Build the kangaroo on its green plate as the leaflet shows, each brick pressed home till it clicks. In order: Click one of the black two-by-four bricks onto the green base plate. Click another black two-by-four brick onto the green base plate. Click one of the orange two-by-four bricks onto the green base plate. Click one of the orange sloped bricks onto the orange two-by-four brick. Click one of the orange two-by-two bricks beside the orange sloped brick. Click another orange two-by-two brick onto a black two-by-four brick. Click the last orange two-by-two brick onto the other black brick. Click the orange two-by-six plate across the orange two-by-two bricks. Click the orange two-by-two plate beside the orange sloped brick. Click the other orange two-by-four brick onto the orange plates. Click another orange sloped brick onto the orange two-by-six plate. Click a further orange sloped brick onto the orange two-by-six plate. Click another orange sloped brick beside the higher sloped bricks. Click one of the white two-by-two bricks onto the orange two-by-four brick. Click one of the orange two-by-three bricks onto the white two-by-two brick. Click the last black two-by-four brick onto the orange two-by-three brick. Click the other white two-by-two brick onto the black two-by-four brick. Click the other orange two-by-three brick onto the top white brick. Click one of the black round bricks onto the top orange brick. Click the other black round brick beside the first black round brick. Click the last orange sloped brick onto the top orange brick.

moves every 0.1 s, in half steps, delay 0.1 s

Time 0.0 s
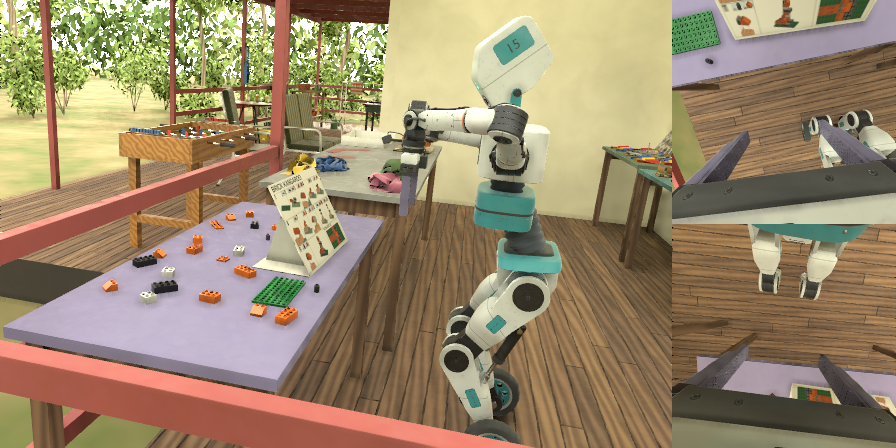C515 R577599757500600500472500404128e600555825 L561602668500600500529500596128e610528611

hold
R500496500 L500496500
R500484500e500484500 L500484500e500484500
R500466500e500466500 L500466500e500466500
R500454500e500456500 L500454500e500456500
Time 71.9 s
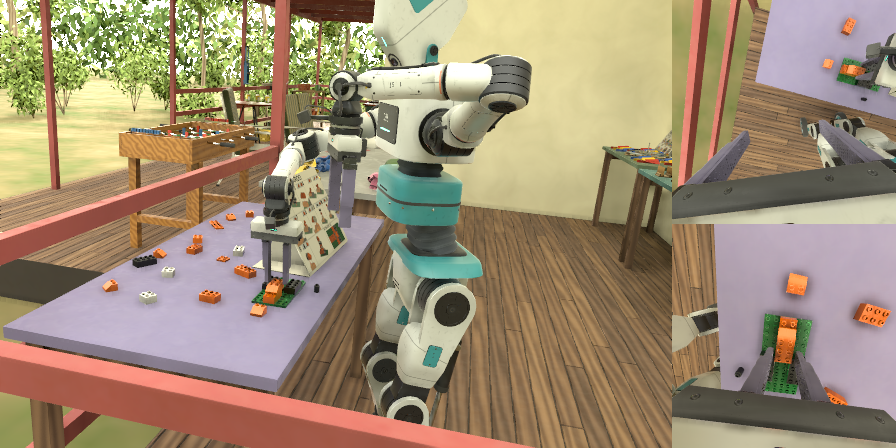C515 R469642616503599512403500524040e479558682 L506578540500600500484500599128e574504510

R425466576500492500500
R417478584500488500512
R414486588500488500500
R416490590500488500500
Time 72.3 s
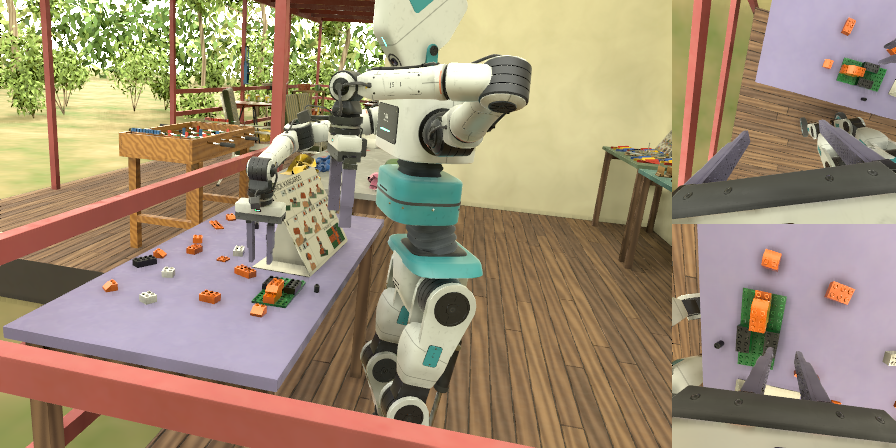C515 R452635633502599512401500517040e475553696 L506578540500600500484500599128e574504510

R417492593500486500500
R421492596500486500500
R424492599502486500500
R427494601502484500500
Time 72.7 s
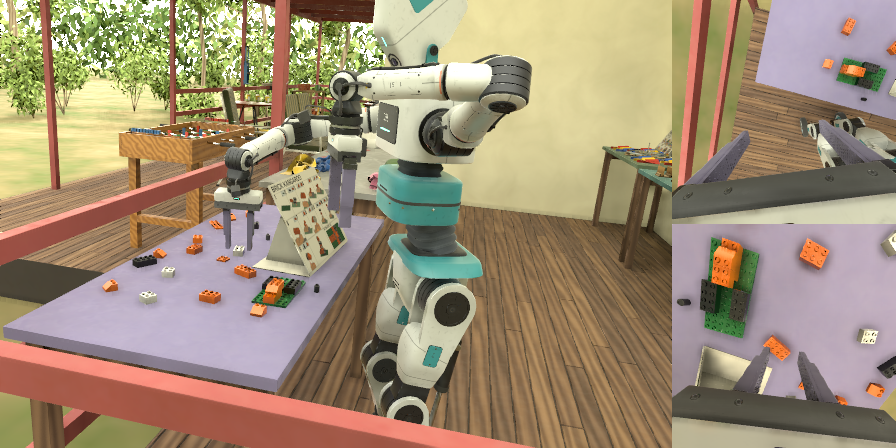C515 R436634651501599511400500508052e475550705 L506578540500600500484500599128e574504510

R433496605500484500500
R438496608500484500500
R446496610502484500500
R451496614502484500500
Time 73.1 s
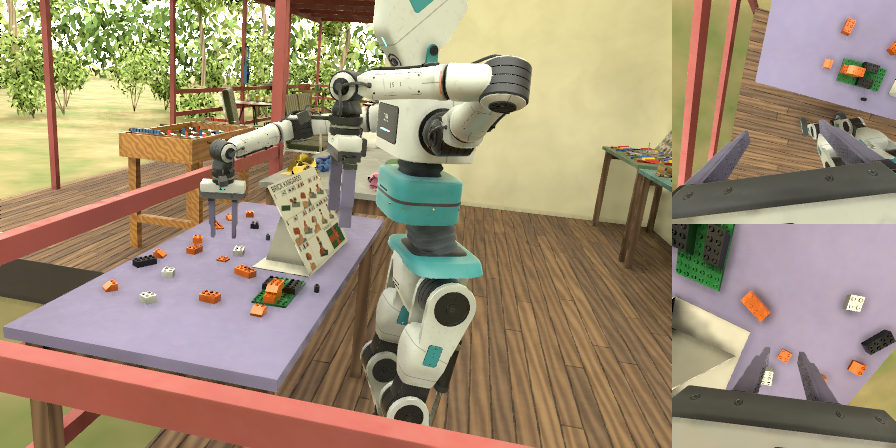C515 R420632677500599512400501494052e476548717 L506578540500600500484500599128e574504510

R458496617500482502500
R468498620500482502500
R480500623502482500500
R488500623502482500500
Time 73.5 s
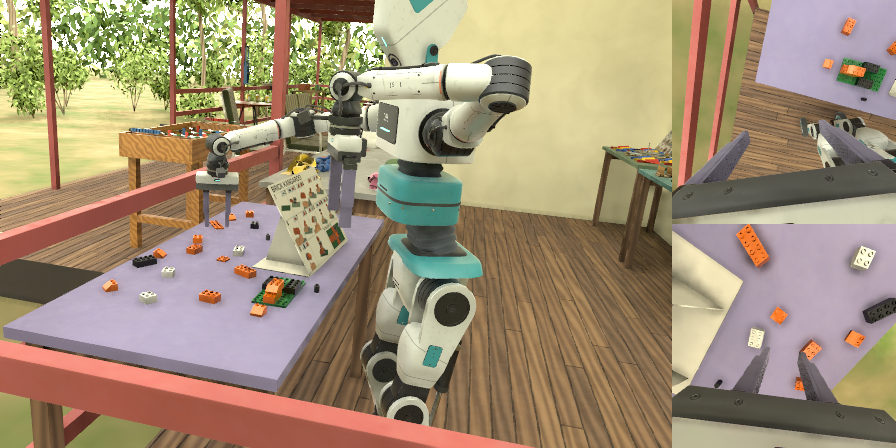C515 R413632699498599511401500483052e479548726 L506578540500600500484500599128e574504510

R498500623500484500500
R509502622500484500500
R520504620500482500500
R528502618500482500500
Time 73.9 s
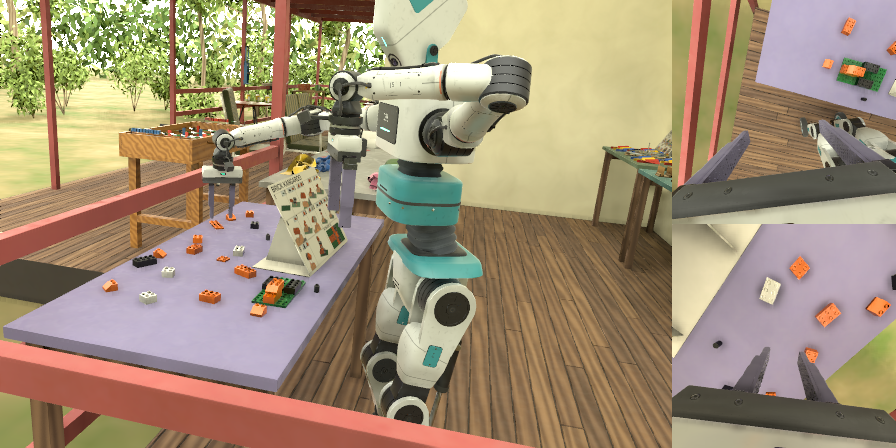C515 R413632729496599511405500468052e487547743 L506578540500600500484500599128e574504510

R536502618500484500500
R543504616500484500500
R551506612500484500500
R557506609500484500500
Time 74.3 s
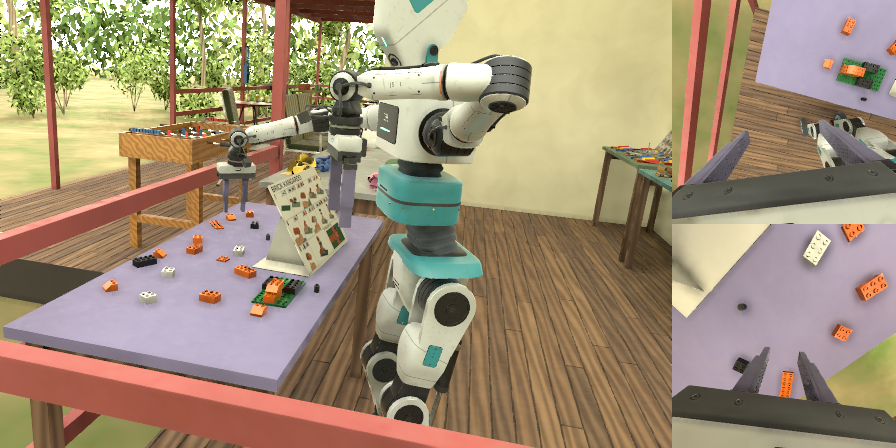C515 R420633752495599510409500458052e495546753 L506578540500600500484500599128e574504510

R562506606500484500500
R567506603500486500500
R570508600500488500500
R572510598500486498500
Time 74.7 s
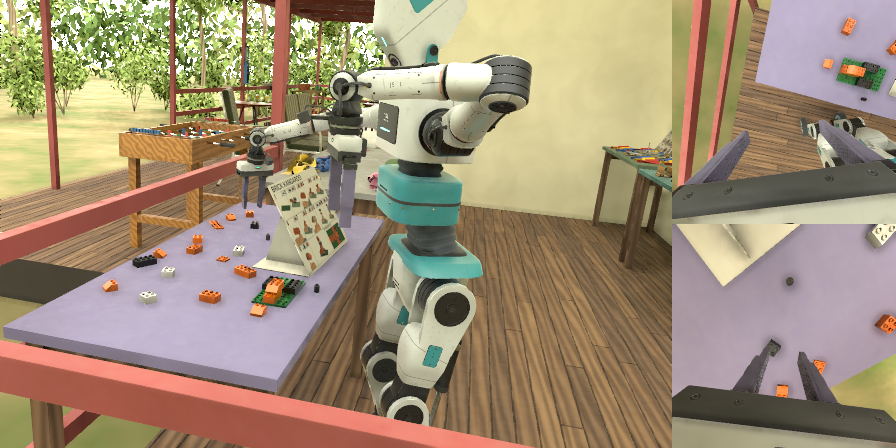C515 R433634775493599510415499447052e509544765 L506578540500600500484500599128e574504510

R575510597500486498500
R577512595500488500500
R577516589500490500500
R572518582502492500500
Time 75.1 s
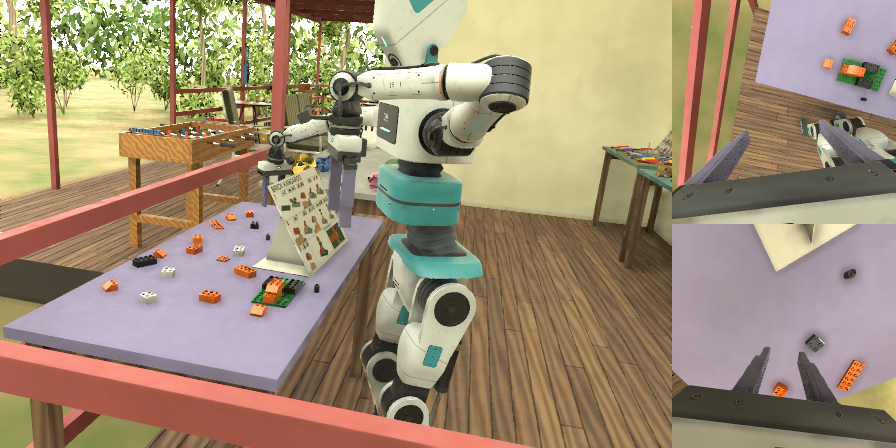C515 R449636797493599509421500439052e522542772 L506578540500600500484500599128e574504510

R554520563502494500500
R535522540500496500500
R516514518
hold
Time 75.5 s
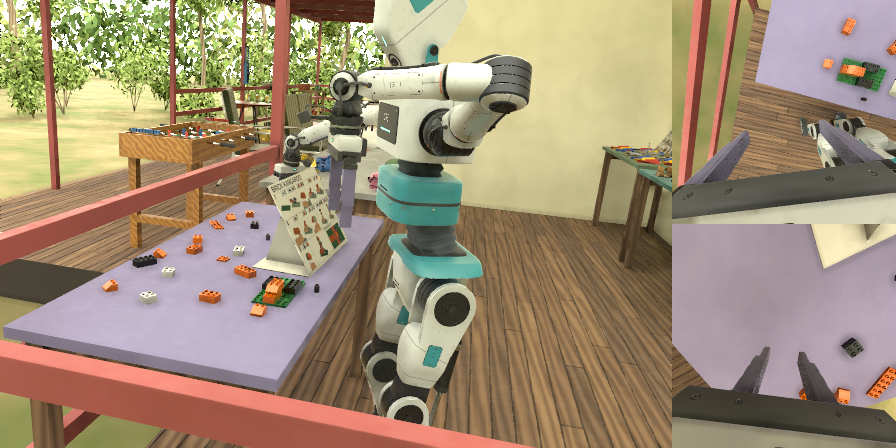C515 R462641811492599509424500435052e528541774 L506578540500600500484500599128e574504510

hold
hold
hold
hold
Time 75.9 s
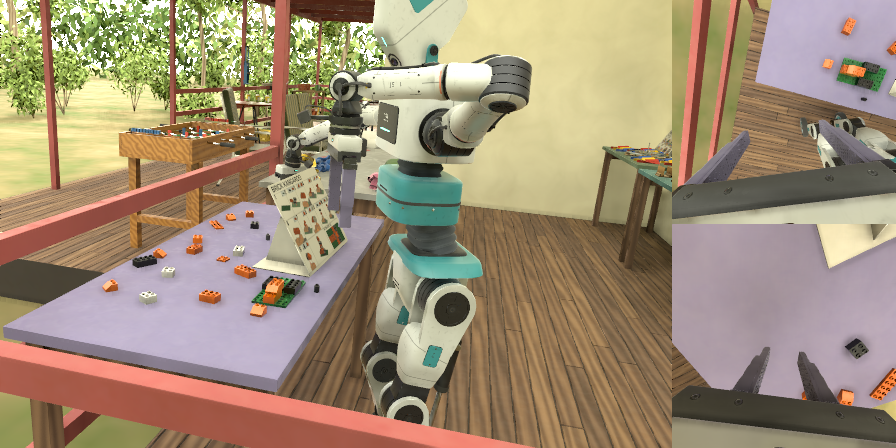C515 R462641811492599509424500435052e528541774 L506578540500600500484500599128e574504510

R499502498
hold
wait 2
B500500502
B500500508
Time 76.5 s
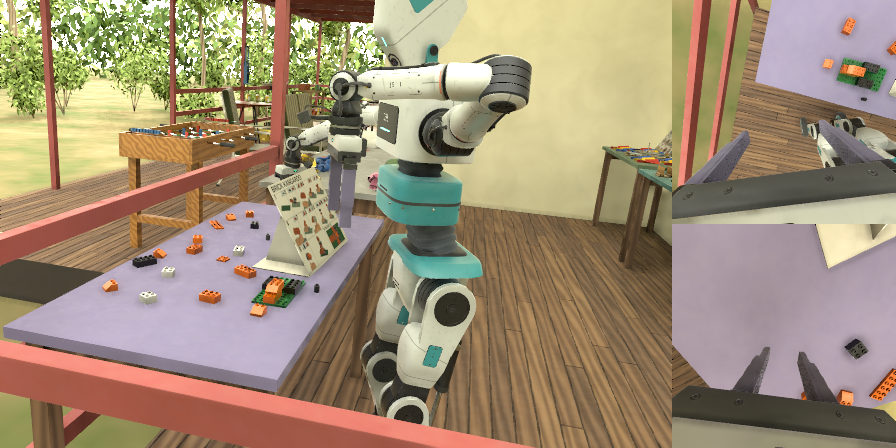C515 R462641811492599509424500435052e528542774 L506578540500600500484500599128e574504510

B500500516
B500500525
R499500498500498500500 L500500498 B500500534
B500500542
